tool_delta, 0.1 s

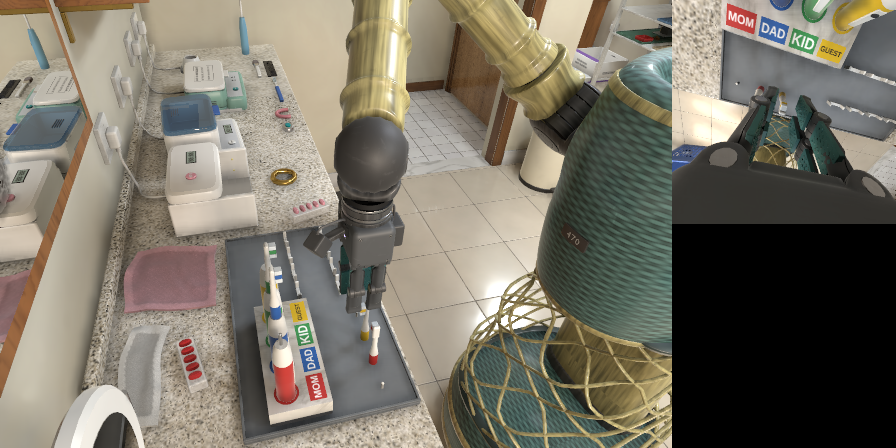R 42 502 457, -1 100 1, -24 -1 97, 26. Camera 1428, 1 63 77, 100 -1 0

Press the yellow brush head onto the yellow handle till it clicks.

R500500503
